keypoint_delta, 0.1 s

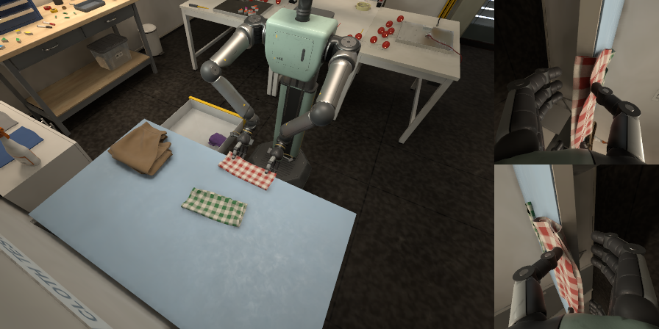R -61 1036 828, -42 52 -75, 25 85 46, 44, tips 0 -31 145, 23 30 146, 0 31 147, -23 31 147. L 115 1039 728, -45 40 -80, -20 -92 -35, 44, tips 0 32 145, 23 -31 146, 0 -30 147, -23 -30 147. Base. Camera 1824, 0 80 60, 100 0 0

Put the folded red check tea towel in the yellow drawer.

R499500500500497498502505503t500500500i500500500m500500500r500500500 L500500500500501499500501499t500500499i500500500m500500500r500500500 B500500500
